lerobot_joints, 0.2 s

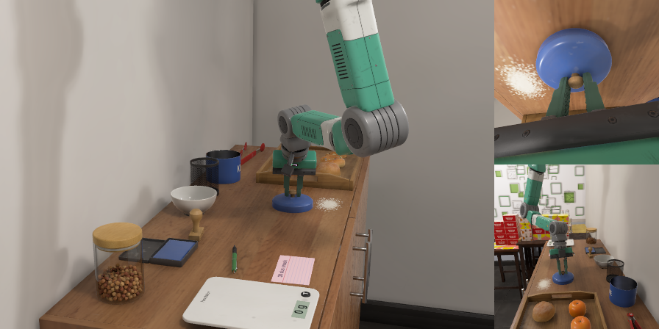R joints -67 -24 29 108 2 -67 27, 317 119 42, 35 9 -93, -25 97 0, 21. Torso joints 393. Camera -1184 -215 558, 92 28 -28, 30 -96 1
{"j1.pos": -67.1, "j2.pos": -24.3, "j3.pos": 28.9, "j4.pos": 108.0, "j5.pos": 2.2, "j6.pos": -67.5, "j7.pos": 27.4, "grip.pos": 19, "t1.pos": 392.5}

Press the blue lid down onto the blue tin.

{"j1.pos": -67.1, "j2.pos": -24.3, "j3.pos": 28.9, "j4.pos": 108.0, "j5.pos": 2.2, "j6.pos": -67.5, "j7.pos": 27.4, "grip.pos": 0, "t1.pos": 392.5}
